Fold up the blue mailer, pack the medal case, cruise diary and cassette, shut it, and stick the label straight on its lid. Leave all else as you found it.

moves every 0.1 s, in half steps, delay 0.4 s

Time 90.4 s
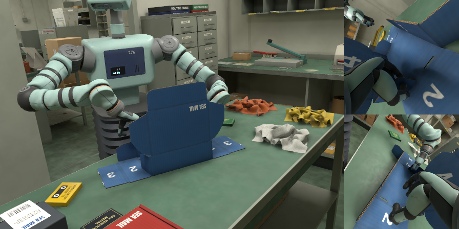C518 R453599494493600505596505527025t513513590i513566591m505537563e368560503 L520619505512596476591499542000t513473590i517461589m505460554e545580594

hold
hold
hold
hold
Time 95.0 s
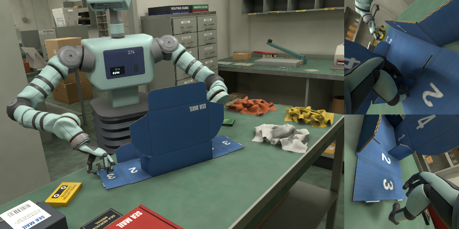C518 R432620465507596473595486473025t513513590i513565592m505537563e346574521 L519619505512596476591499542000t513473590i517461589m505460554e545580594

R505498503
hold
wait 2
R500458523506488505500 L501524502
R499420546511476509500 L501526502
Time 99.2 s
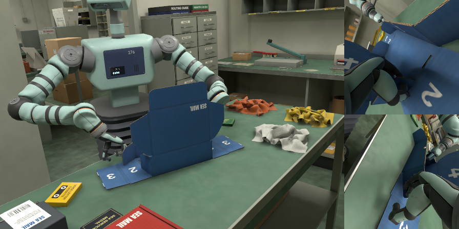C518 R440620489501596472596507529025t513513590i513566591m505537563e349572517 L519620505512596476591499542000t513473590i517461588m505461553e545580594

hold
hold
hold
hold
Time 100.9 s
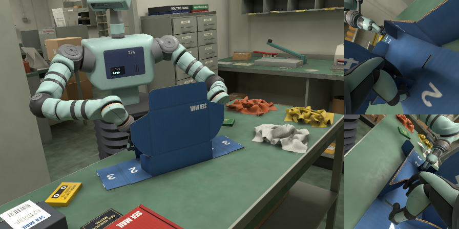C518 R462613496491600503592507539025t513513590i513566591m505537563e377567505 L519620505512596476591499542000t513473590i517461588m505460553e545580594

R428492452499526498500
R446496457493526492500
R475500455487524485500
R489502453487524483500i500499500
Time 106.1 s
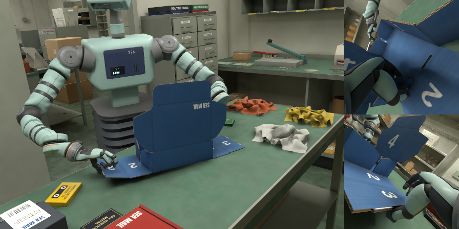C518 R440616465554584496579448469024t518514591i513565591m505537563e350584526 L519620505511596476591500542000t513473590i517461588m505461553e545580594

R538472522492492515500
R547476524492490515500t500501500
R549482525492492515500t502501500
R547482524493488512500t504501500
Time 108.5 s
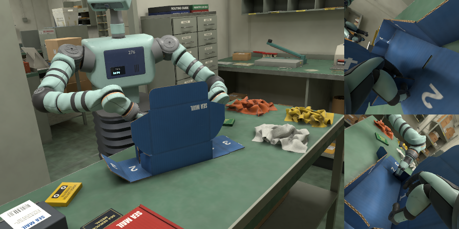C518 R475598487513599504594486531025t514513590i513565591m505536562e379561502 L519620505512596476591499542000t513473590i517461588m505460553e545580594

R414504454505508482500
R421516456507514479500e442520529
R433528463506518477500e449528533
R448540471505522476500
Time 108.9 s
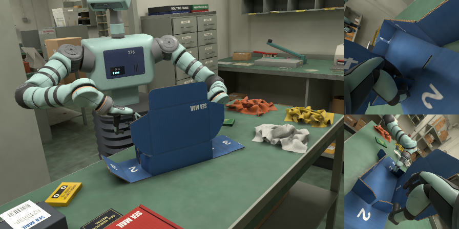C518 R455588477518598505594481529025t514513590i513565591m505536562e365557503 L519620505512596476591499542000t513473590i517461588m505460553e545580594

R462552478503524476500
R479544485503518482500
R494520493
R502504499500502500500
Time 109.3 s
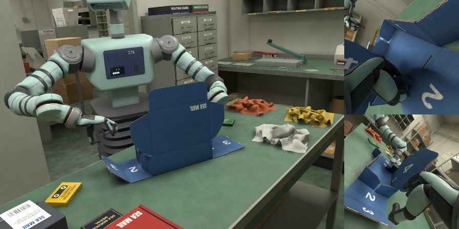C518 R438591468534594507592465519025t514513590i513565591m505536562e352562510 L519620505512596476591499542000t513473590i517461588m505460553e545580594

hold
hold
hold
hold
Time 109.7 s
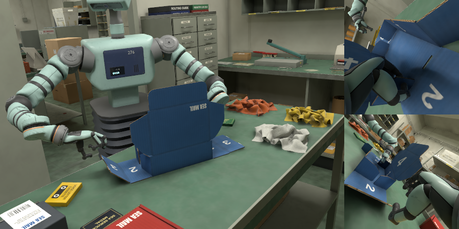C518 R432600464547588504588453507025t514513590i513565591m505536562e349570516 L519620505512596476591499542000t513473591i517461588m505460553e545580594

R507498502
hold
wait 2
R493530504500500494500t500504500i501495500
R483564507501498489500
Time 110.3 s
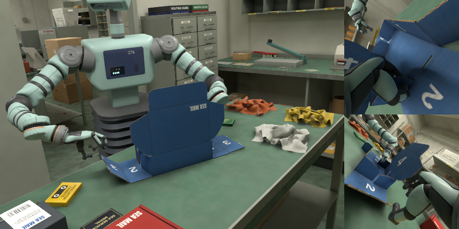C518 R432600464547588504588453507025t514513590i513565591m505536562e349570516 L519620505512596476591499542000t513473590i517461588m505460553e545580594

R486574510500498487500t500504500i501495500
R498570513501498489500i500495500
R515556516500498492500t500502500i500495500
R528540519500498494500t500502500i500495500
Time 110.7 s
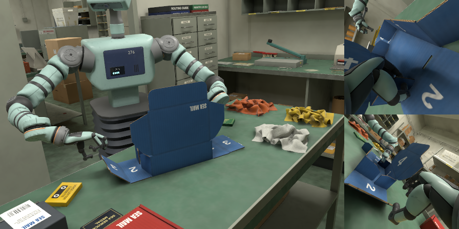C518 R432602465548587504587451507024t514514590i513564591m505536562e349572517 L519620505512596476591499542000t513473590i517461588m505460553e545580594

R538528522t500503500i500497501
R549526525t501504500i500499503
R552516522t501504500i500500504e517510501
R548508521t501504500i500499504e513504500 Lt500477486i503514488
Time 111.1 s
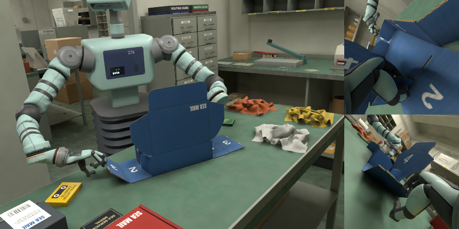C518 R431617467556583505582444508016t514518590i514556590m505536562e353582522 L519620505512596477591499542000t513473591i517461588m505460553e545580594

R540500522t500505500i499500504e511504501
R535496521t500505500i499501505e510504499
R533496520t500505500i499502506
R534492517t500505500i499504507
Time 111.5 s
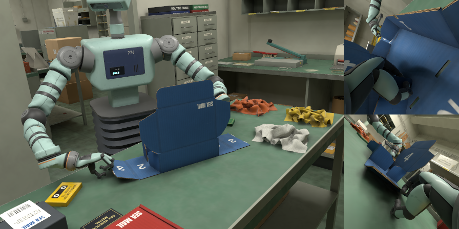C518 R439621471558581506581442508007t514522591i516546587m505536562e357585523 L520622505512597477591499542001t519474592i517460591m505461553e545581594

R534478517t500506500 Lt496476486m500501500
R532464516t500507499
R535458519t500507499
R540458522499500502500t501508495i499501506m500500499 Lt493480488i503511490
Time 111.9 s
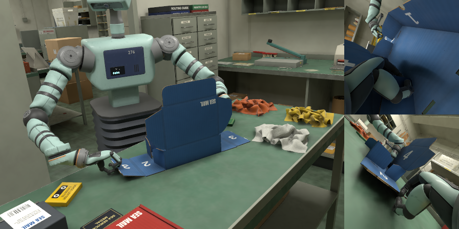C518 R444621474557582506581443508000t515526591i518537584m505536562e358586523 L520622505512597477591499542000t522473591i517460591m505461553e545581594

R548464523499498504500t503514491i501496502m500500497 Lt492483491i502509492
R553468524499496504500t504519485i502491497 Lt492485492i502508493m500500501
R545476520499496504500m500500497
R534484517499498504500t503520485m500500497
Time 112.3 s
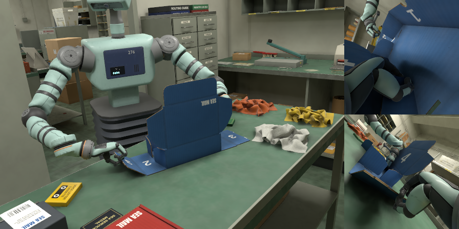C518 R449615476557582506582443508000t514530592i518533582m505536562e357584522 L520622505511597477591499542000t525470591i517462590m505462553e545581594

R530488516499498504500t503519487i500497500 Lt492484490i503510491m500501502
R520488513499498504500t503516490i500499503m500500497
R484488494499502502500t504509494i499503505 L498506501
R445490474501504502500t504506496i499504505e465482500
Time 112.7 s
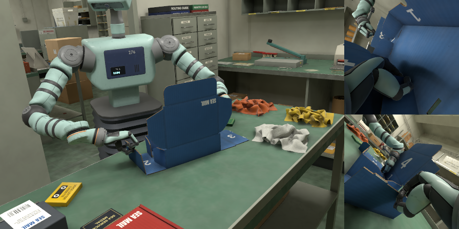C518 R460607481554584507584446510000t514532591i519530581m505536559e360581518 L520622505511597477591500541000t526468590i517461590m505462553e545581594

R427490465501504504500t504503497i499506506 Lt492483489i503512490m500501501
R426488461499506504500t503497500i497514509m500500502
R428486459m500500504
R431484457499504502500t503498500i497513509m500500505
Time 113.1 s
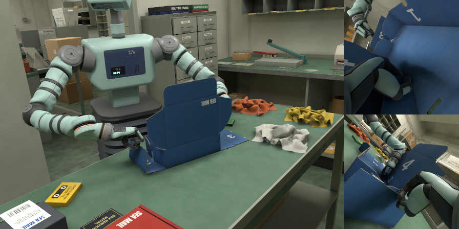C518 R463605483551586506585449511000t512536590i519528582m505537556e361579516 L520622505511597477591500541000t526467590i517460590m505462553e545581594

R431484456499504504500m500500504
R436484460501504504500
R462488478501502502500m500500502
R488494493
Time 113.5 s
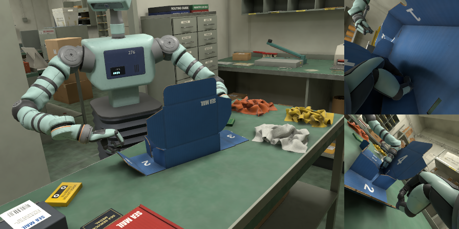C518 R446603474549587505587451508000t511534591i519531582m505536557e352574517 L520622505511597477591499541000t526467590i517460590m505462553e545581594

Lt492484490i503511491
hold
hold
hold
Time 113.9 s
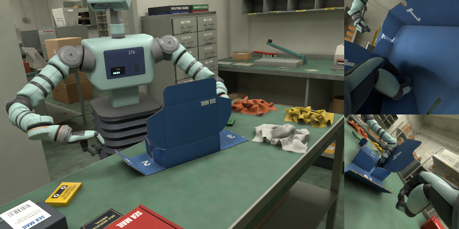C518 R434600466547588503588452506000t511534591i519532583m505536561e348571517 L520622505511597477591499541000t526467590i517460590m505462553e545581594

hold
R499500502
hold
hold
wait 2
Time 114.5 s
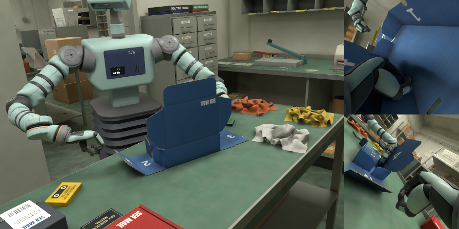C518 R434600465547588503588453506000t511534591i519532583m505536562e348571517 L520622505511597477591499541000t526467590i517460590m505462553e545581594

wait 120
Ri498507506
Rt503498501i497510510m500500501
Rt503490507i496517517m499501511
Rt502476513i495537523m499510528
Rt501464511i497545520m498535540
Rt498466505i500540506m499547531
Rt501478500i503523499m499540516
Rt501489499i502510498
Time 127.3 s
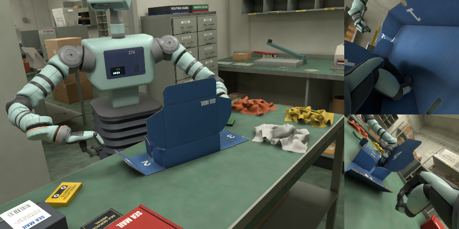C518 R434600466547588503588453506000t510529596i517538592m505536568e348571517 L520622505511597477591499541000t526467590i517460590m505462553e545581594

Ri503506499m500512500
Rt500497499
hold
hold
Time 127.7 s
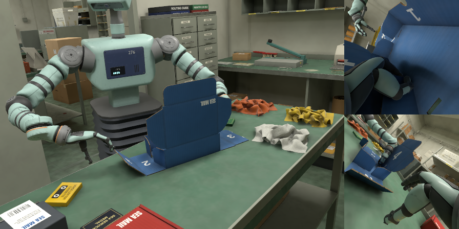C518 R434600466547588503588453506076t512493604i516585605m503581606e348571517 L520622505511597477591499541000t526467590i517460590m505462553e545581594

hold
R538494522490490509500t500505502i500496501m500499500
R575490545482480518500t500511502i500493501m500495500
R588488552478478519500i500493501e541478467
R588488552478478519500t500506500i500495500m500495500
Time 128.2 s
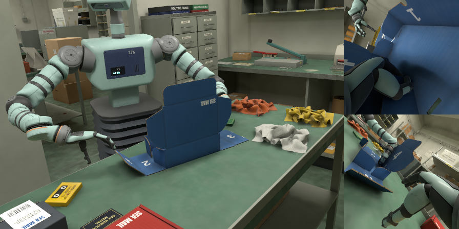C518 R434600466547588503588453506080t512490603i518589604m503589605e348571517 L520622505511597477591499541000t526467590i517460590m505462553e545581594

R588490552478476519500t500503500i500496500m500495500
R586496552478478519500t500503500i500496500m500495500
R583506551480478518500t500504500i500496500m500495500
R581518549480478518500t500504500i500496500m500495500
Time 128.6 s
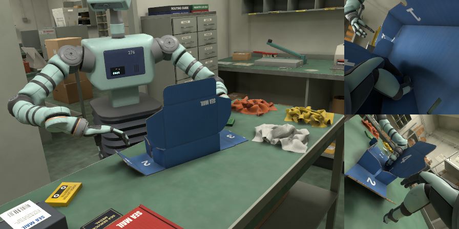C518 R446600473538593498591463521073t512498605i518582605m503585605e353568512 L519622505511597477591499541000t526467590i517460590m505462553e544581594

R567532539484482515500t500503500i500496500m500495500
R551546527489488512500t500504500i500496500m500495500
R531554514493492506500i500495500m500495500
R516550504496496501500t500503500i500496500m500495500
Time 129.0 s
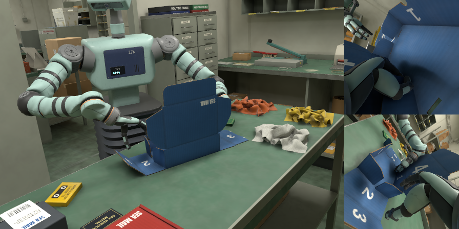C518 R465600484525596488589482541064t512502605i518577605m503580605e368565506 L519622505511597477591499541000t526467590i517460590m505462553e544581594

R504530499t500503500i500495500m500495500
Rt500503500i500495500m500495500
Rt500503500i500495500m500495500
R501498502t500503500i500495500m500495500
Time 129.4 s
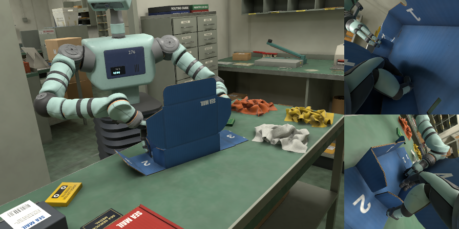C518 R477610490518597481585494552054t512506605i518572605m503574605e381567505 L519622505511597477591499541000t526467590i517460590m505461553e544581594

Rt500504500i500495500m500495500
Rt500504500i500495500m500495500
Rt500504500i500494500m500495500
Rt500504500i500495500m500495500
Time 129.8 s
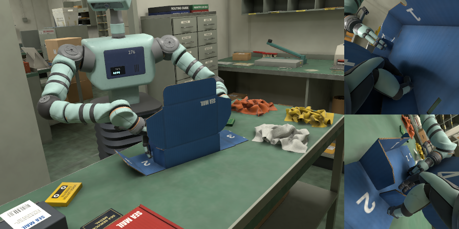C518 R477614489518596481585494552045t512509605i518567605m503568605e382570506 L519622505511597477591499541000t526467590i517460590m505461553e544581594

Rt500505500i500494500m500495500
Rt500505500i500494500m500495500
Rt500505500i500494500m500495500
Rt500505500i500494500m500495500
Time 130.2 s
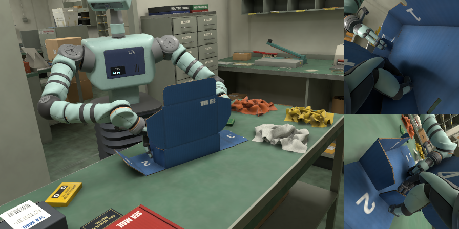C518 R477614489518596481585494552035t512513605i518561605m503562605e382570506 L519622505511597477591499541000t526467590i517460590m505461553e544581594

Rt500505500i500494500m500495500
Rt500506500i500494500m500495500
Rt500506500i500494500m500495500
Rt500506500i500494500m500495500
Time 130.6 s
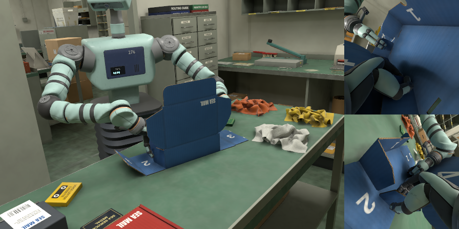C518 R477614489518596481585494552024t513518605i518554606m504556605e382570506 L519622505511597477591499541000t526467590i517460590m505461553e544581594

Rt500506500i500495500m500494500
Rt500506500m500494500
Rt500506499m500494499
Rt501508497i499494498m500498498
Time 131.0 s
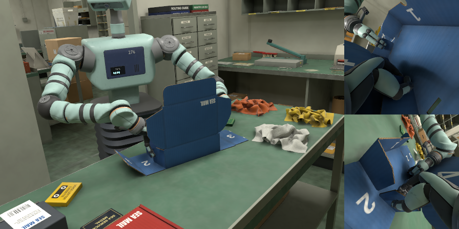C518 R477614489518596481585494552011t513524605i518547606m504550606e382570506 L519622505511597477591499541000t526467590i517460590m505461553e544581594

Rt502519492i499487494m500496497
Rt504529485i498480490m501493495 L500504500
R500500500t504530483i499479488m501491494 L500494500
R498500501t505530484i500478488 L500486500
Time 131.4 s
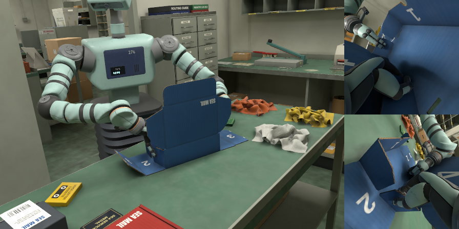C518 R477614489518596481585494552001t513529605i518543606m504544606e382570506 L519622505511597477591499541000t526467590i517460590m505461553e544581594

R499500502 L500486500t491488492i502509493
Rm499491496 Lt491490494i502507495m500501502
Rm498492496
hold
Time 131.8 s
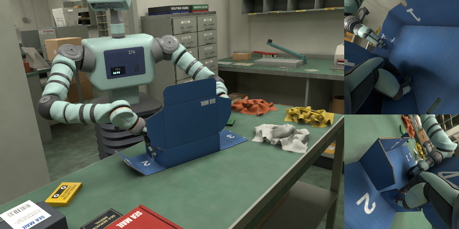C518 R478615489518596481585494552000t512532604i516541605m505543604e382570506 L520622505511597477591499541000t526466591i516460591m505461553e545581594

Lt490492495i501505496m500502502
Lt493493495m500501502
Lt494495499i500500503m500503506
Lt493507509i498484513m500503520
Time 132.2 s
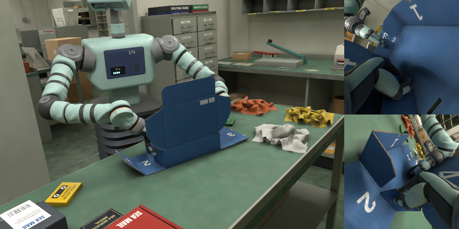C518 R478614489518596481585494552000t513532604i518541605m506543604e382570506 L520621505511597477591499542000t526466591i516460591m505461554e545580594

Lt489527514i498465515m498483543
R496502501 Lt488541510i501457509m498461548
L503510503t491536504i503466500m498446541
Li503482497m499448531
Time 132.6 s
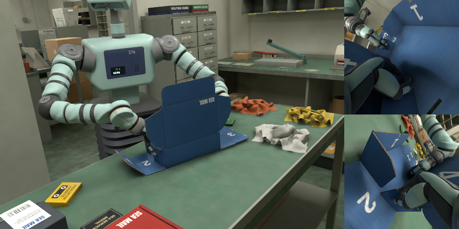C518 R478615489518596481585494552000t513532604i518541605m502543604e382570506 L520620505511597477591499542000t526467591i517460592m505461554e545580594

Lt498510498m500478503
Lt498506498m500492499
Lt498505498
Lm500497500
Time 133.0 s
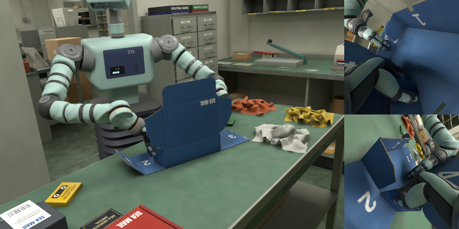C518 R477615490519596481585494552000t512532604i518541605m502543604e382570506 L519619505512597477591499542060t515501605i516418606m503438602e545580594

hold
hold
Lt500499500
hold
